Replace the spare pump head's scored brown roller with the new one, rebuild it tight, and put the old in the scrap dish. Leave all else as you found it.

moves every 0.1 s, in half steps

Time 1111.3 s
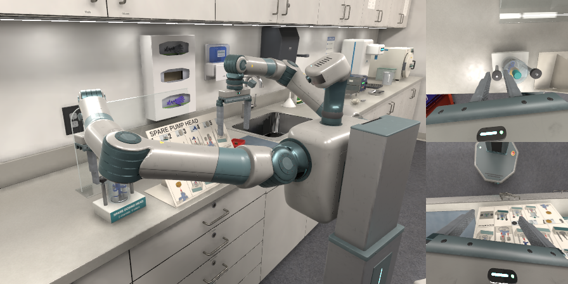C520 R526598553500600500420500439128e590545607 L412619484500600500557500582037e455567412

L504498500500414500500
L504496500500378500500
L504496500500362500500e500492504
L504496500500356500500
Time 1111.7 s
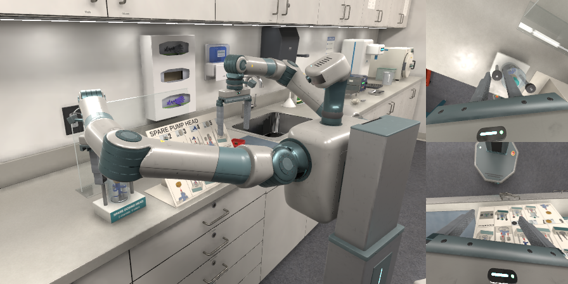C520 R526598553500600500420500439128e590545607 L412619484500600500517500599037e456566412

L504498500498354500500
L502498500498354500500
L502498500498354500500e500492506
L502496498500354502500
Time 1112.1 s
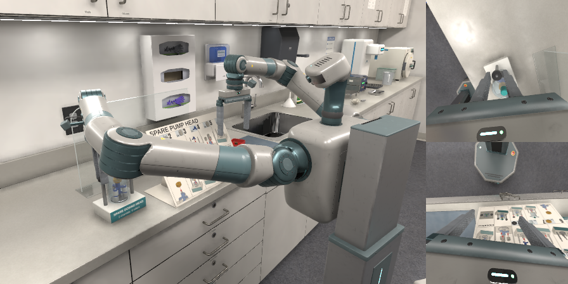C520 R526598553500600500420500439128e590545607 L412619484500600500442500581037e456564412

L504496498500354502500
L504496498500352500500
L504496500500352500500
L504498500500352500500
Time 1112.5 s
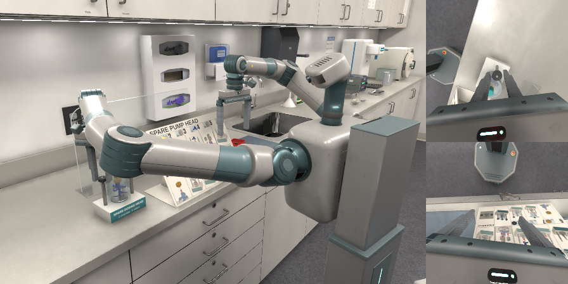C520 R526598553500600500420500439128e590545607 L412619484500600500400500505037e456563412

L504498500500354500500e500490506
L504498500500354500500
L504498500500354500500
L502496500500354500500
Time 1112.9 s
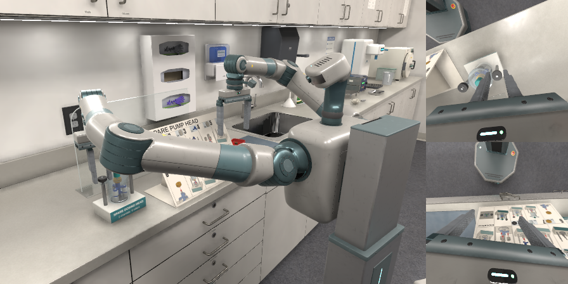C520 R526598553500600500420500439128e590545607 L413619484500600500420500440037e457562412

L504496498500354500500e502488504
L502496500500354500500
L504498498500354500500
L502496500500354500500
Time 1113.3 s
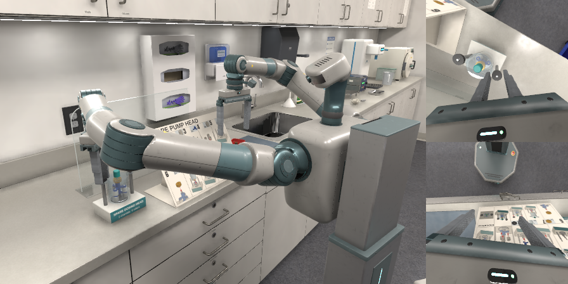C520 R526598553500600500420500439128e590545607 L412619484500600500486500401037e458560412

L504496500500352500500e502486506
L504496500500352500500
L504498500500360500500
L502498500500398500500
